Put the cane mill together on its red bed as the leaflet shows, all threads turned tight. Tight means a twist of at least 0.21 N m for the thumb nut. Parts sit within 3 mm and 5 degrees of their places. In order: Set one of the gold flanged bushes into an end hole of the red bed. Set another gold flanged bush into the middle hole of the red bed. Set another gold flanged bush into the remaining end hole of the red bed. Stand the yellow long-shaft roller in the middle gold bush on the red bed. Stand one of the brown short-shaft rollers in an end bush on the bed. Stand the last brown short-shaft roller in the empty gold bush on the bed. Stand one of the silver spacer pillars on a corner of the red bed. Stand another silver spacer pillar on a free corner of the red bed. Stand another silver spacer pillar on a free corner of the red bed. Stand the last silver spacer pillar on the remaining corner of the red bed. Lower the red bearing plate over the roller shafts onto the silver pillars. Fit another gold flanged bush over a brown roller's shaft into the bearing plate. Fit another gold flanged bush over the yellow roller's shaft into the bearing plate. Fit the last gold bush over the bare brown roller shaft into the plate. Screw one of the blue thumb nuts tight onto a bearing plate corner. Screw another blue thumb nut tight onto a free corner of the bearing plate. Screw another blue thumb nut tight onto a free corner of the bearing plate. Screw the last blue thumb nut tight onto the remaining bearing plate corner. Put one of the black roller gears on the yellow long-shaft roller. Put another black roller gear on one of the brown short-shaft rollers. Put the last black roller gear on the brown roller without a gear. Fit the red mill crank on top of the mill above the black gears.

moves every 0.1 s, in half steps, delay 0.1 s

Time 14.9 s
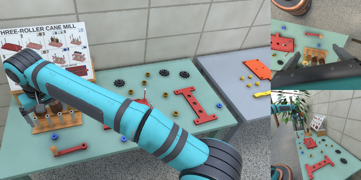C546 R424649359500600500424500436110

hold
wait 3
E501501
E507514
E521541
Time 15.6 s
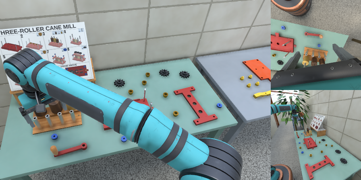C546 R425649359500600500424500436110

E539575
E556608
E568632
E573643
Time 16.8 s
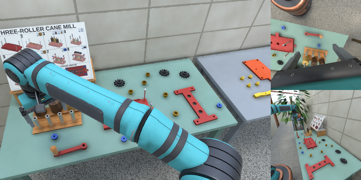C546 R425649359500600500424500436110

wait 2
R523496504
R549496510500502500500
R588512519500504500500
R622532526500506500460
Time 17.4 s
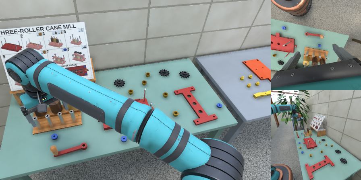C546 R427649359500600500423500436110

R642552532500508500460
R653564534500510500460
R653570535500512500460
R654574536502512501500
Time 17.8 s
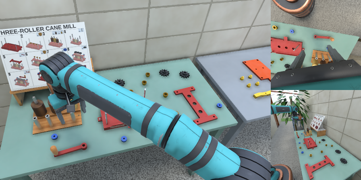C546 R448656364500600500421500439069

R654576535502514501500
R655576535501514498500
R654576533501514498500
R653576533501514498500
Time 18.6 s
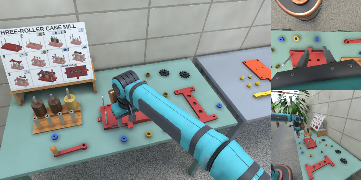C546 R497682375499600499413499451047

R619602527503508499500
R599604522503506499500
R569596514
R542580509501502498500
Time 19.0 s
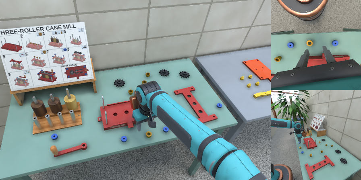C546 R517698380499600500410499456047

R520552505
R508526502
hold
hold
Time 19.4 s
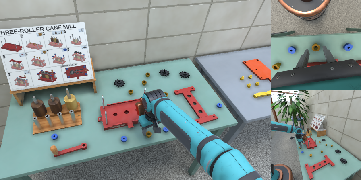C546 R522709381500600500410499457047

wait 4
R501496498
hold
hold
hold
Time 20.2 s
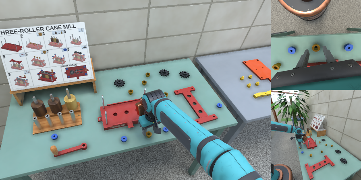C546 R523709381500600500410500457047

R501512498
R499524497501502498500
R499532497
R499526497
R501516498
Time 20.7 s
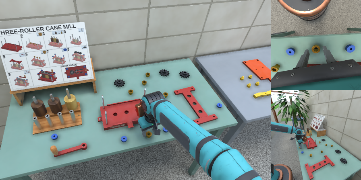C546 R522712381500600500409500458047

hold
hold
R501498498500500500460
R501498498500500500460
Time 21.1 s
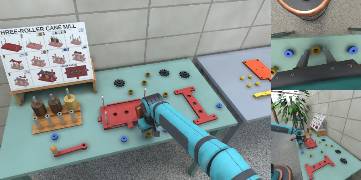C546 R522714381501600500409501458047

R501498498500500500464
hold
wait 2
R500472500
R498444504
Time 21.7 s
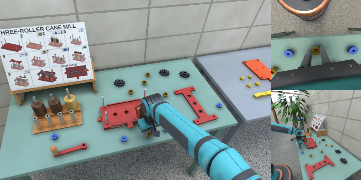C546 R522714381501600500409501458028

R494412517502502501500
R489394533
R480394552500504500500
R473402573500506500500
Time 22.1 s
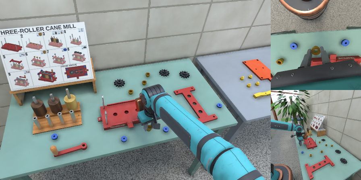C546 R521701384500600501409501458028

R465420596500506500500
R459438611500508500500
R458462613
R460486605500506500500
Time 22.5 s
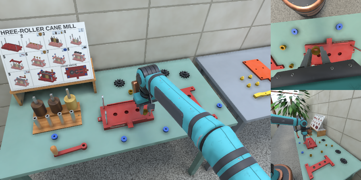C546 R515688400500600500408501462028

R468518589
R474546571500504500500
R481574553502504501500
R486590537502504501500
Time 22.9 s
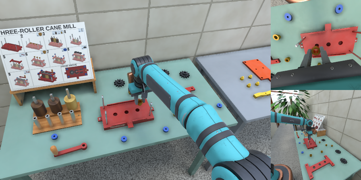C546 R510692415501600500407501464028

R492588521
R497572507
R499544502
hold
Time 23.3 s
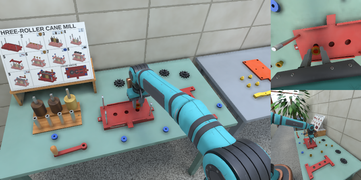C546 R509705419500600500406500465028

hold
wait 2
R501500498
R501502498
R501506498
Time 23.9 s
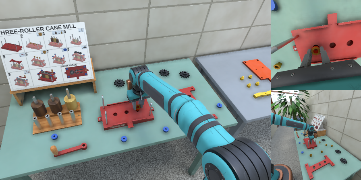C546 R509707419500600500406500465028

R501508498
R501510498
R501510496
R501510496
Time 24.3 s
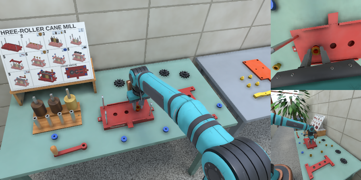C546 R509709419500600500406500465028

R501510498
R501510498
R499508497499500502500
R499506497
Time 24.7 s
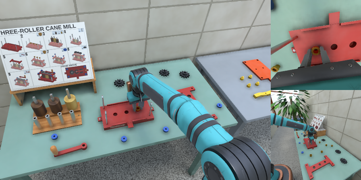C546 R509711418500600500406500465028

hold
R501500498500500500500
hold
hold
R501500498500500500512
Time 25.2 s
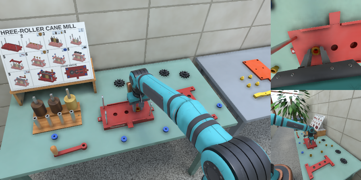C546 R509712418500600500406500465028

hold
hold
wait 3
R501474498
R500446500
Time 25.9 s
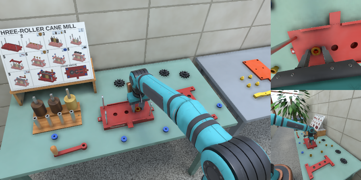C546 R509712418500600500406500465040

R499408502
R497382508500502500506
R494372517500504500500
R492378527
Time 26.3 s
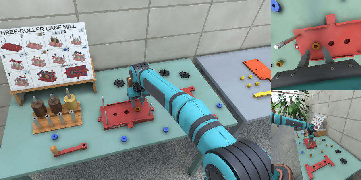C546 R509701419500600500406500466046

R489400543500504500500
R485424556500504500500
R481454572500506500500
R478482583
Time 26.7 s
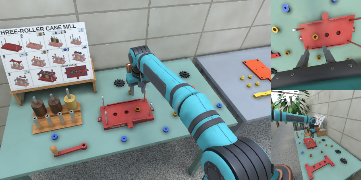C546 R507683425500600500405500468046

R474514597500506500500
R471540604
R473564598500506500500
R476582585
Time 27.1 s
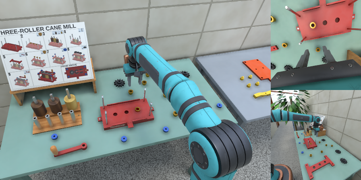C546 R503683440500600500404500471046

R483598564502504501500
R487608544502504501500
R493600525
R497582512
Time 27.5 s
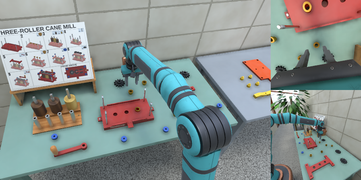C546 R500698453500600500404500473046

R499548504
R500524500
hold
hold
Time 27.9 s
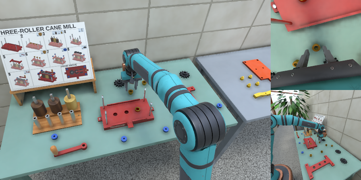C546 R499709455500600500404500474046

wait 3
R499496496
hold
hold
R499508496
R499520496501500498500
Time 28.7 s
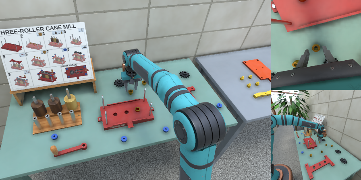C546 R499709454500600500404500474046

R499526496
R499524498
R499514498
hold
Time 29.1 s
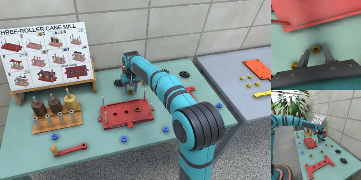C546 R499713454500600500404500474046

hold
R501496498500500500460
R501496498500500500460
R501496498500500500460
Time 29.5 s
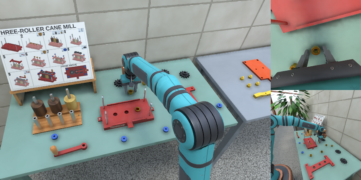C546 R499714454500600500404500474043

R499498498500500500490
R499498496500500500490
R499498496500500500490
hold
R501498498
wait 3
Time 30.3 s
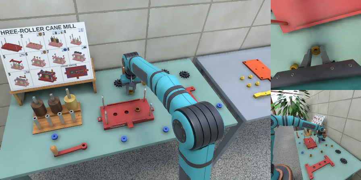C546 R499714454500600500404500474028

hold
R498470491
R498444479500502500500
R494424447502504501500
R489424410502508501500
R482442371500510500500
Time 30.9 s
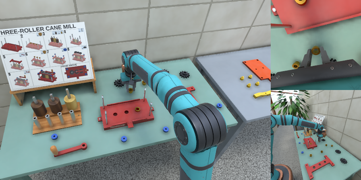C546 R498708451500600500403500475028

R479460346500510500500
R480488339498510500500
R482508351
R486528389498506500500
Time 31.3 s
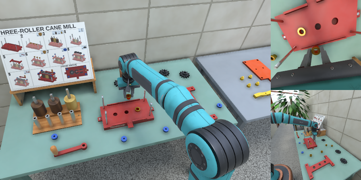C546 R495701429500600501402500480028

R491540429
R496534465
hold
hold
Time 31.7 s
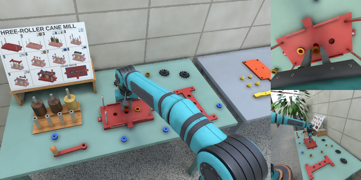C546 R494706415501600500402501482028

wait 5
R502498498
hold
hold
R500500498
R500504500
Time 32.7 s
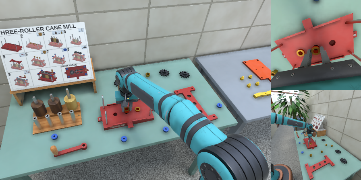C546 R494707414501600500402500482028

R500506500
R500508500502500502500
R500508498
R500510498
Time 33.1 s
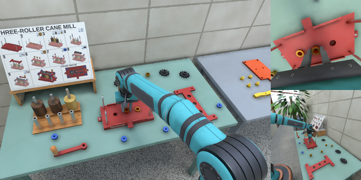C546 R494708414500600500402500482028

R500510498500500500500
R500510498
R500508498
R500508498
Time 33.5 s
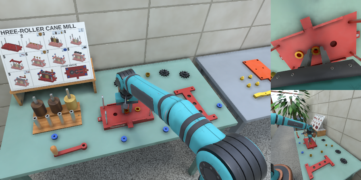C546 R494710414500600500402500482028

R500506498
hold
hold
hold
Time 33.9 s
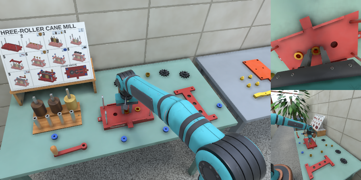C546 R494712414500600500402500482028

R502498498500500500512
hold
hold
R500498498
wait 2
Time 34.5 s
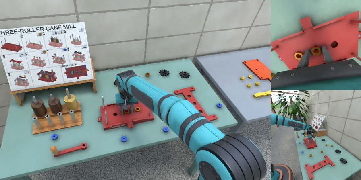C546 R494712414500600500402500482040

R500474500
R503452505
R514436527
R525438555500500500506
R542452595
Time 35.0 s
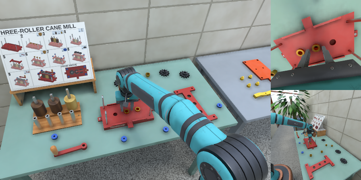C546 R494706415500600500402500482040

R555466626
R567482648
R572494657
R573504661
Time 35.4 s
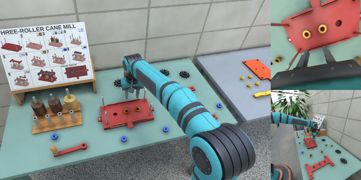C546 R502700434500600500402500482046

R571512659
R567522650
R561532637
R546540606
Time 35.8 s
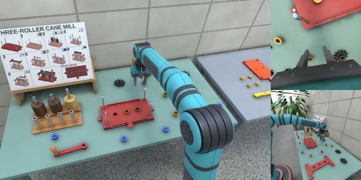C546 R513702460500600499402499482046

R534544573
R518532538
hold
hold
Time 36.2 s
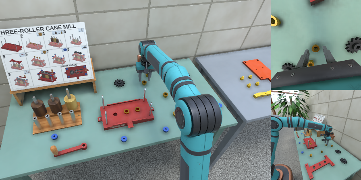C546 R520709475500600499402500482046

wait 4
R498496498
hold
hold
R498510498
R498522498
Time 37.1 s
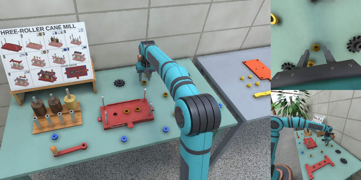C546 R520709475500600500402500482046

R499528496
R499524496
R499514496
hold
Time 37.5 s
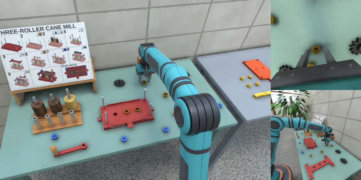C546 R520713475500600500402500482046

hold
R500496498500500500460
R500496498500500500460
R500496498500500500460
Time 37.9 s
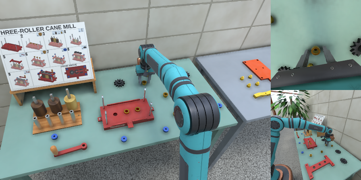C546 R520714475500600500402500482040

hold
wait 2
R496478491
R489460482
R472444454
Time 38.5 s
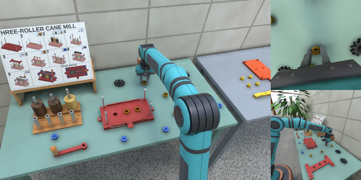C546 R520714475500600500402500482029

R455444425
R435452397
R424460377
R416470365
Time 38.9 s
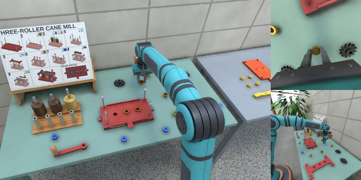C546 R514706465500600500402500482029

R415476361
R413482361
R413488361
R413494361
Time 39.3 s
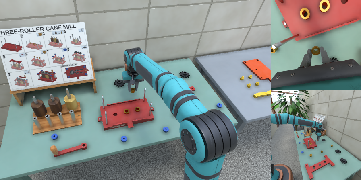C546 R500702444500600500402500482029

R413498363
R419506372
R431516388
R450526416
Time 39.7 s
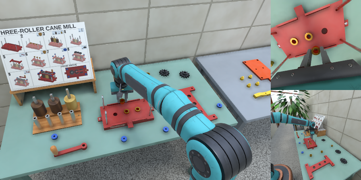C546 R486701422500600500402500482029

R467532445
R483524471
R492514488
hold
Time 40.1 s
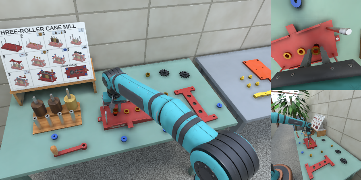C546 R479706411500600500402500482029

hold
R500498498
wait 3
R502498498
hold
hold
R502500498
R502502500
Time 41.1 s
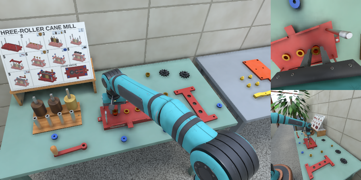C546 R479707410500600500402500482029

R502506500
R500508500
R500510498
R500510498
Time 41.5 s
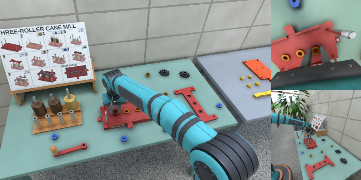C546 R479708410500600500402500482029

R500510498
R500508498
R500508498
R502508498
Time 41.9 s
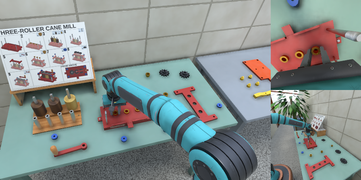C546 R479710410500600500402500482029

R502506498
hold
R500500498
hold
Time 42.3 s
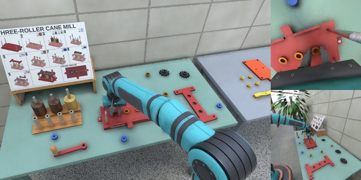C546 R479712410500600500402500482029

hold
R500498498502500500512
hold
hold
hold
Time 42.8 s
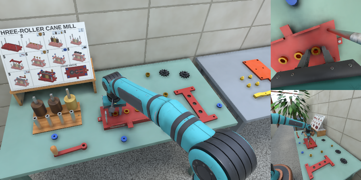C546 R479712410500600500402500482041

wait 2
R500472500
R498444500500498500500
R487410502
R475390504500496500489
